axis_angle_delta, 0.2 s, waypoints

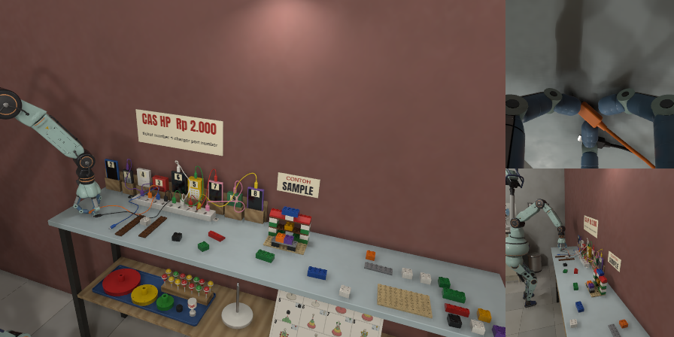R 395 -323 2, 0 1 -100, 43 -90 -1, 22, tips 0 -19 132, 16 9 133, -16 9 132. Base. Camera -873 -1182 829, 91 12 -39, 14 -99 4

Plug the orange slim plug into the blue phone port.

position: 0.0 0.0 -0.2; rotation: 0.96 0.26 0.14 0.4; gripper: 2.3; thumb: 0.0 -0.1 0.2; index: 0.0 0.0 0.0; middle: 0.0 0.0 0.0
base: 0.0 0.0 0.0
